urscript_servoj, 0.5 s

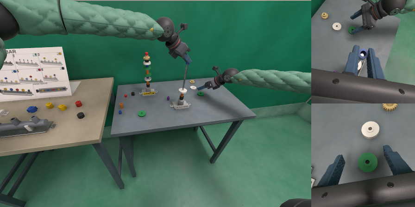R joints 107 74 -120 103 -90 29 1, 831 -496 74, 63 33 -71, 46 -89 0, 76. L joints 114 13 -103 96 -70 36 3, 737 -298 316, 16 -69 -71, -97 -22 0, 16. Torso joints 517. Camera 146 -21 546, 76 -13 -64, -18 -98 0
servoj([1.8598, 1.2895, -2.1028, 1.8022, -1.5780, 0.5139, 0.0249]) # right
rq_move(79) # right
servoj([1.9816, 0.2294, -1.7899, 1.6794, -1.2256, 0.6254, 0.0516]) # left
rq_move(218) # left
set_torso([0.517])

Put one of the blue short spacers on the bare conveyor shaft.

servoj([1.9357, 0.2196, -1.8519, 1.7042, -1.3096, 0.5484, 0.0935]) # left
rq_move(240) # left
